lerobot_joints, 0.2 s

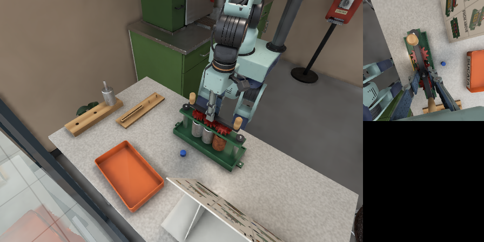R joints -17 18 -2 125 1 37 106, 402 98 189, 1 0 -100, 100 -4 1, 28. Torso joints 437. Base. Camera 857 280 671, -55 -38 -75, -60 80 2
{"j1.pos": -16.5, "j2.pos": 17.5, "j3.pos": -2.0, "j4.pos": 124.8, "j5.pos": 1.0, "j6.pos": 37.2, "j7.pos": 106.0, "grip.pos": 21, "t1.pos": 437.5, "forward.pos": 0.0, "left.pos": 0.0, "turn_left.pos": 0.0}

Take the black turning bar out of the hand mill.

{"j1.pos": -16.6, "j2.pos": 16.4, "j3.pos": -2.0, "j4.pos": 124.6, "j5.pos": 0.9, "j6.pos": 38.5, "j7.pos": 106.0, "grip.pos": 1, "t1.pos": 437.5, "forward.pos": 0.0, "left.pos": 0.0, "turn_left.pos": 0.0}
